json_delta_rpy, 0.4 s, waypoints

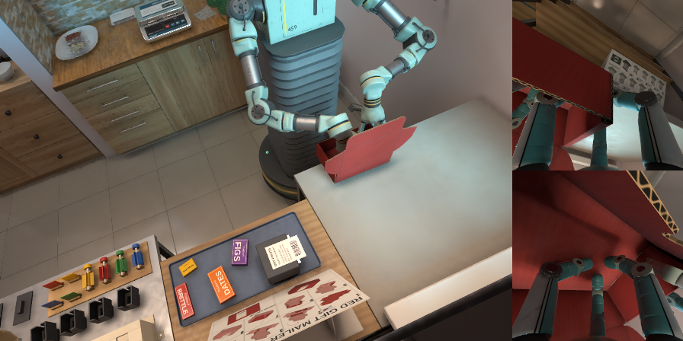R 504 39 801, 0 38 -92, -3 92 38, 22, tips 0 -17 144, 17 10 147, -18 10 147. L 460 144 810, 29 1 -96, -84 48 -25, 19, tips 0 17 143, 21 -11 144, -11 -1 141. Base. Camera 1108 -426 1802, -57 6 -82, 32 93 -16

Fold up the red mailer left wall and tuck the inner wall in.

{"right": {"position": {"x": -3.3, "y": -2.9, "z": -16.9}, "rotation": {"roll": -0.2, "pitch": 0.5, "yaw": 0.1}, "grip": 0.31, "thumb": {"thumb_x": 0.0, "thumb_y": -32.4, "thumb_z": 7.9}, "index": {"index_x": -0.5, "index_y": -0.3, "index_z": 0.1}, "middle": {"middle_x": -0.2, "middle_y": -0.3, "middle_z": 0.4}}, "left": {"position": {"x": 1.7, "y": -3.0, "z": 6.0}, "rotation": {"roll": -0.3, "pitch": -0.1, "yaw": 0.1}, "grip": 0.02, "thumb": {"thumb_x": 0.0, "thumb_y": -22.3, "thumb_z": -11.1}, "index": {"index_x": -30.1, "index_y": 16.7, "index_z": -16.5}, "middle": {"middle_x": 23.3, "middle_y": 6.9, "middle_z": -13.9}}}
